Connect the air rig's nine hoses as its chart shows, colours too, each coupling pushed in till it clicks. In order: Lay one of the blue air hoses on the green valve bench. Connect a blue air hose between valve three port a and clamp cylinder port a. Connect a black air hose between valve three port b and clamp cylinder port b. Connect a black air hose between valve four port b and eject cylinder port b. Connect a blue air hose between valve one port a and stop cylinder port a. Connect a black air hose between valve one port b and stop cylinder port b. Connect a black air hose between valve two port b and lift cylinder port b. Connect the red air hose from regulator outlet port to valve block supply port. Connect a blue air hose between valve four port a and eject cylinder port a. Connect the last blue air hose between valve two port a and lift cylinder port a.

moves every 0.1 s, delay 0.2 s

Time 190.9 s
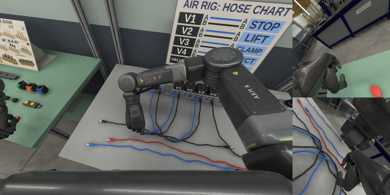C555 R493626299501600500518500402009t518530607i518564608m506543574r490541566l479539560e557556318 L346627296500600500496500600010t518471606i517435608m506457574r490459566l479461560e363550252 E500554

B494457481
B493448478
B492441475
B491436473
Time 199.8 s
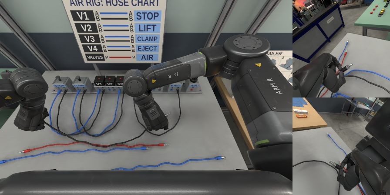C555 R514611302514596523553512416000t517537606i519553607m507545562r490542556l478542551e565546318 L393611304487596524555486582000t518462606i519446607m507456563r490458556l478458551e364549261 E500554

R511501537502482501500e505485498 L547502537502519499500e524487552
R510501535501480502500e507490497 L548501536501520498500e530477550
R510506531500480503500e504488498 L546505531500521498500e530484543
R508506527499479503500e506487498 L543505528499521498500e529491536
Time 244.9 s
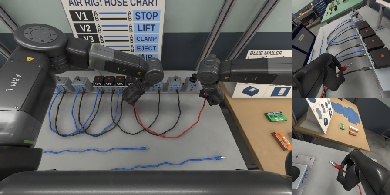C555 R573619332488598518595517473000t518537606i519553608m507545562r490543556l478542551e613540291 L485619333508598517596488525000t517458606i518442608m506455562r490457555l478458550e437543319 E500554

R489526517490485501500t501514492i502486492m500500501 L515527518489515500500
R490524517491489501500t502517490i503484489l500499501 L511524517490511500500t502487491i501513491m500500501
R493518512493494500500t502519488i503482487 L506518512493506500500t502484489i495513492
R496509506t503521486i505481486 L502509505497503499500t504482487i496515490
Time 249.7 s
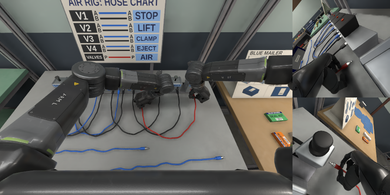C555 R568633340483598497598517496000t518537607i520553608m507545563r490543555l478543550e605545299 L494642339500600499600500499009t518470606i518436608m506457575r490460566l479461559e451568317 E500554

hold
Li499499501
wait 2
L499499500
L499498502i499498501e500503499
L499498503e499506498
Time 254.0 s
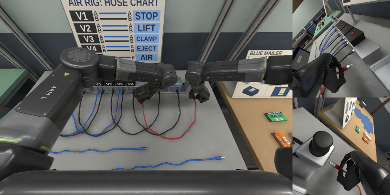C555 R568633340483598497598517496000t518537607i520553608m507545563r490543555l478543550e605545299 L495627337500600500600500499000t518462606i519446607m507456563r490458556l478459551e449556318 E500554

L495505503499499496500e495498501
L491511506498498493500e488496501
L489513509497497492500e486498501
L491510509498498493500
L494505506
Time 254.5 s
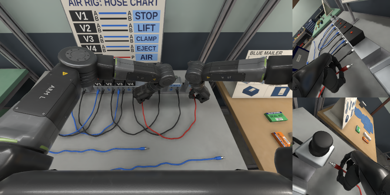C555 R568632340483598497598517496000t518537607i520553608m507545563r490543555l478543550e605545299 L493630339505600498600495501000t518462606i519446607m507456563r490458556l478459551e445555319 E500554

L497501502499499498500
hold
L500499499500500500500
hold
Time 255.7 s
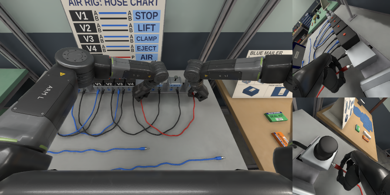C555 R568633344483598499598517491000t518537607i520553608m507545563r490543555l478543550e603546301 L492633345510599498599490504000t518462606i519446607m507456563r490458556l478459551e445557319 E500554

R499497509t502516491i502485490 L498499507
Rt503518489i502483488
R498497507t505520486i504480485
R498498507t505522484i505479483
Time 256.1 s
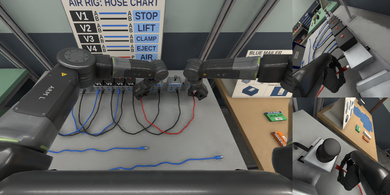C555 R568633346483598499598517491000t516537607i519554609m507545563r490543556l478542551e602546303 L492633348510599498599490504000t518462606i519446607m507456563r490458556l478459551e446557320 E500554

Rt505524482i505477481
hold
Rt506524483 L498499505
L498499506
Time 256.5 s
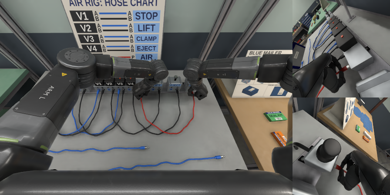C555 R568633346483598499598517491000t515538606i519554608m507545563r490543556l478542551e602546303 L492633348510599498599490504000t518462606i519446607m507456563r490458556l478459551e446557320 E500554

L498499507
hold
hold
hold
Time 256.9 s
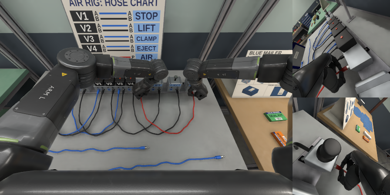C555 R568633346483598499598517491000t516538607i519554609m507545563r490543556l478542551e602546303 L492633348510599498599490504000t518462606i519446607m507456563r490458556l478459551e446557320 E500554

R500499500
R501500493
R501500489
R500500487t505522484i505478483
R499499491t504518488i504482487m500500499r499500499l500501499
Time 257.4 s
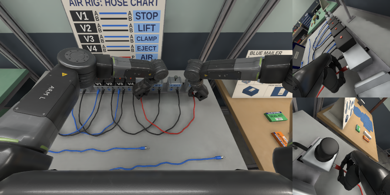C555 R568633344482598499598517491000t516538607i519554608m507545563r490543556l478542551e604546301 L492633348510599498599490504000t518462606i519445607m507456563r490458556l478459551e446557319 E500554

Rt504514491i503485490m500500498r499501498
Rt503512493i502487492m500500499
Rr500501500
Rm500500501r500500501
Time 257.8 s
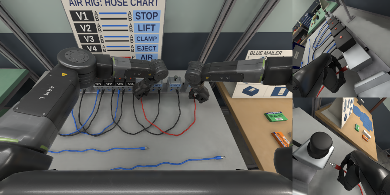C555 R568633341482598499598517491000t516537607i519553609m507546561r489544555l477543550e605546300 L492633348510599498599490504000t518462606i519446607m507456563r490458556l478459551e446557319 E500554

hold
hold
R498499500
hold
hold
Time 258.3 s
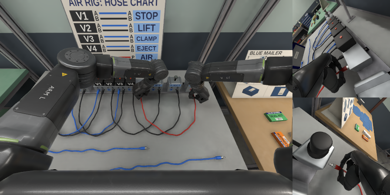C555 R568633341482598499598517491000t516537607i520553609m507546562r490544555l477543550e605546300 L492633348510599498599490504000t518462606i519445607m507456563r490458556l478459551e446557319 E500554

hold
R499498503494504501500
R499497506489508501500
R499497508490508501500
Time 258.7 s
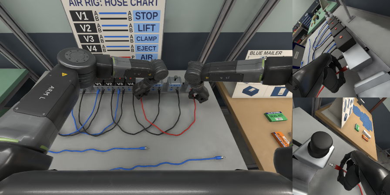C555 R568633342482598497598517490000t516537607i520553609m507546562r490544555l477543550e604546301 L492633348510599498599490504000t518462606i519446607m507456563r490458556l478459551e446557319 E500554

R499499508
R499500508
R499499508
R499499509
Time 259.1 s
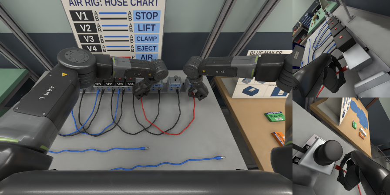C555 R568633344481598490597517481000t516537607i520553609m507546562r490544555l477543550e601547303 L492633348510599498599490504000t518462606i519446607m507456563r490458556l478459551e446557319 E500554

R499499508
R499498506t503514492i501486491r500499500l501499501
Rt504516490i502484489
R499498504t504519488i503482487
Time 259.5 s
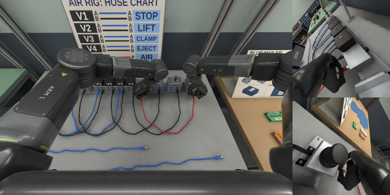C555 R568633347481598489597517481000t516537607i520554609m507546562r490544556l478542550e599548305 L492633348510599498599490504000t518462606i519446607m507456563r490458556l478459551e446557320 E500554

Rt505521486i504480485
Rt505523484i505479483
R499498505t506524482i506477481 L499499505
R498498509 L499499508
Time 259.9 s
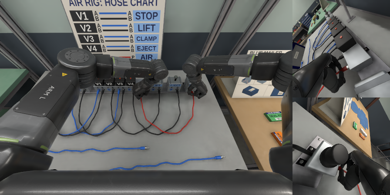C555 R568633347481598490597517481000t516538607i519553609m507546562r490543556l478542551e599548305 L492633348510599498599490504000t518462606i519446607m507456563r490458556l478459551e446557320 E500554

R498498511 L499499510
R498498512 L498499513
R499498513 L498499514
L498499514
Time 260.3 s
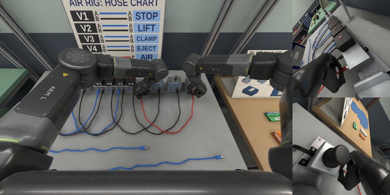C554 R567633349481598489597517481000t516538606i519554609m507546562r490543556l478542551e598548307 L492633350510599498599490504000t517462606i519445607m507456563r490458556l478459551e447557321 E500554

R499499512
L497499513
hold
hold
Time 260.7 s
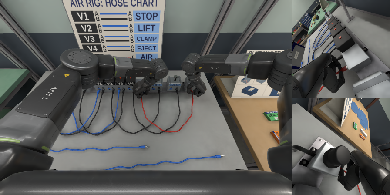C554 R567633350481598489597517481000t516538606i519554609m507546562r490543556l478542551e597549308 L492633351510599498599490504000t517461606i519445607m507456563r490458556l478459551e448557321 E500554

R499499509
L498498510
R499498505 L500497507
R500499501 L501497507
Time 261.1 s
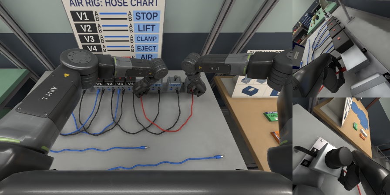C554 R567633350481598489597517481000t516538606i519554609m507546562r490543556l478542551e597548307 L492633351510599498599490504000t516461606i519445607m507456563r490458556l478459551e448557320 E500554

R500499498
R500499496 L499497508
L498497508
Rt505522485i505479484 L496497508
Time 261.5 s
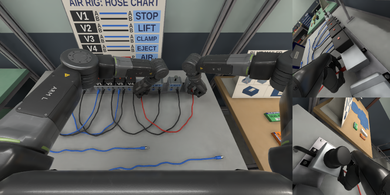C555 R568633348481598491597517481000t516538606i519553609m507546562r490543556l478542551e599548305 L493633350510599498599490504000t516461606i519445608m507456563r490458556l478459551e448557319 E500554

R499500498t505524482i505477481 L497497508
hold
L498497508501500500500
Rt505524483i505477481
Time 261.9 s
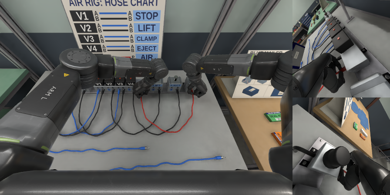C555 R568633348481598490597517481000t516538606i519553609m507546562r490543556l478542551e599548305 L492633350510599498599490504000t516461606i519445608m507456563r490458556l478459551e448557319 E500554

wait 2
R499500497 L499497504
L499498501
L499498498
L499498496
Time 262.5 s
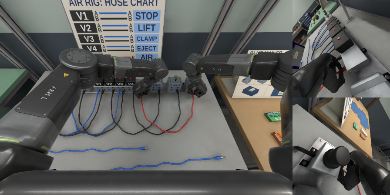C555 R568633348481598490597517481000t516538606i519553609m507546562r490543556l478542551e599548304 L492634349510599498599490504000t516461606i519445607m507456563r490458556l478459551e447557319 E500554

L499498496
hold
hold
Rm500500501 L500498497m500499500r500499499
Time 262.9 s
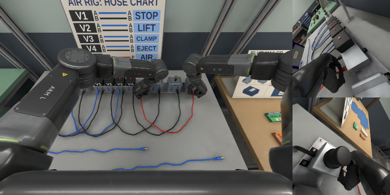C555 R568633347481598490597517481000t516538606i519553609m507546562r490543556l478542551e599548303 L492634348510599499599490504000t517461606i519445607m507456563r490458556l478459551e447557318 E500554

Rt504517489i504484487m500499503r500499502l500499501 Lt503484490i503515489m500500502r500500501l500500501
Rt502504498i500499496m500499506r500499504l501498506 Lt502497497i501502497m500501507r500501504l501502503
Rt502493501i499510499m500498508r500497507l501498505 Lt501508500i499492500m500500508r500501506l501502507
Rt502491502i499511500r500498508 Lt501509501i498490500m500500506r500501505
R500499497500500500500t502490502i499511500m500500503r500499505l500500502 Lt500510502i498490501m499500505
